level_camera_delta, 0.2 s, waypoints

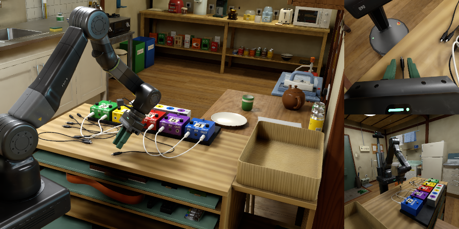R -177 671 1353, -50 82 -27, -47 0 88, 28. Base. Camera 720, 2 37 93, 100 -5 0

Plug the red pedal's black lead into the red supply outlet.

R501517501500501500500 B500500500
